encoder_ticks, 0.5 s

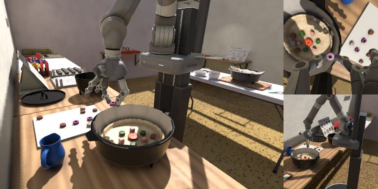R joints -45 28 -36 128 19 36 53, 462 87 179, 1 -2 -100, 28 -96 3, 24, tips 0 -26 176, 30 117 163, 0 21 178, -30 117 163. Torso joints 836. Base. Camera 810 601 439, -66 -66 -35, -72 70 5
1536,2362,1643,3510,2261,2461,2650,24,0,-26,176,30,117,163,0,21,178,-30,117,163,836,0,0,2048

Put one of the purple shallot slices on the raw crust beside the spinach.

1346,2332,1650,3569,2260,2423,2819,21,0,-25,176,30,116,163,0,19,178,-30,117,163,836,0,0,2048
